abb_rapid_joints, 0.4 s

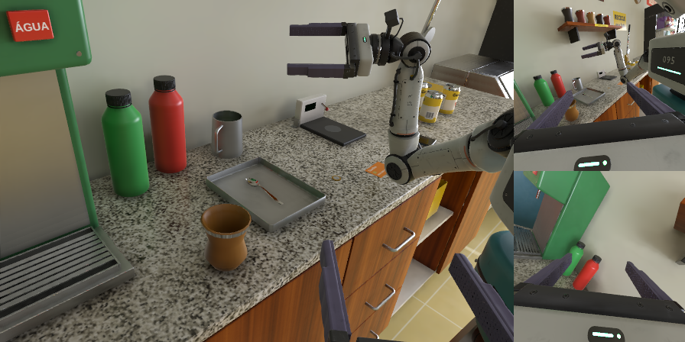R joints 24 43 41 132 -127 84 -18, 472 -460 368, 100 -5 -7, -2 -91 42, 128. L joints 28 29 6 118 -63 85 -35, 374 103 277, -1 -100 -7, -100 1 -2, 128. Torso joints 361. Camera 515 396 549, 2 -86 -51, -100 -6 5
T_ROB_R: MoveAbsJ [23.8,43.2,41.2,132.4,-127.0,84.2,-18.0], vmax, fine, tool0;
T_ROB_R: g_MoveTo 128.0;
T_ROB_L: MoveAbsJ [28.3,29.5,6.3,118.3,-62.9,85.0,-35.0], vmax, fine, tool0;
T_ROB_L: g_MoveTo 128.0;
Set_torso [360.8];

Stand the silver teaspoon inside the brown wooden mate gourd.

T_ROB_R: MoveAbsJ [23.9,43.2,39.8,132.9,-128.9,84.5,-16.2], vmax, fine, tool0;
T_ROB_R: g_MoveTo 116.0;
